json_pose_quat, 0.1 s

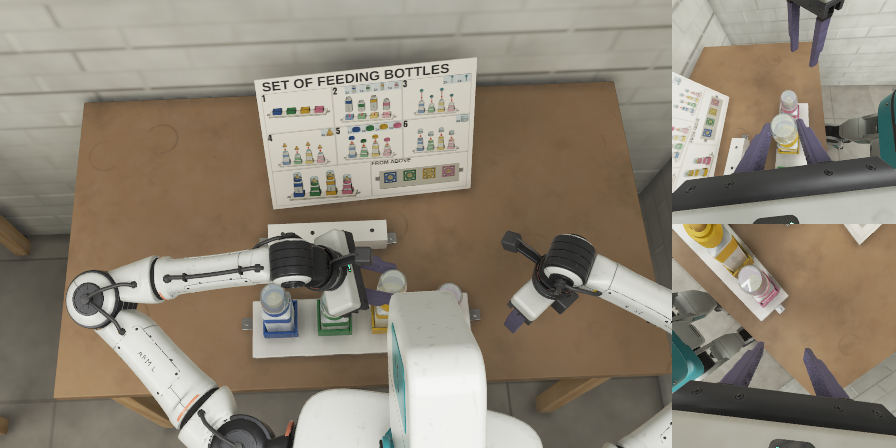R 370 -181 178, 0 0 -100, 77 -64 0, 74. L 365 63 224, 22 -58 -79, -94 -35 0, 47. Base. Camera -32 77 1446, 37 7 -93, 16 -99 -1
{"right": {"position": [0.370, -0.181, 0.178], "rotation": [0.001, 0.904, 0.427, 0.001], "gripper": 0.074}, "left": {"position": [0.365, 0.063, 0.224], "rotation": [0.186, 0.778, -0.537, 0.267], "gripper": 0.047}, "base": [0.000, 0.000, 0.000]}

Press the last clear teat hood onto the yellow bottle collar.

{"right": {"position": [0.371, -0.180, 0.178]}, "left": {"position": [0.364, 0.061, 0.220], "rotation": [0.188, 0.776, -0.539, 0.269], "gripper": 0.038}}
